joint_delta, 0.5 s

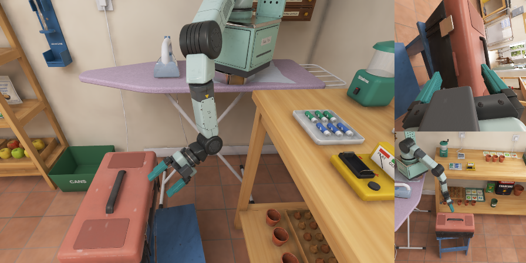R joints -18 112 11 67 -146 66 94, 524 92 667, 85 -24 -48, 37 -37 85, 94. Camera 776 490 1224, -60 -55 -59, -68 74 0

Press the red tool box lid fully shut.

R438424485702546598602501
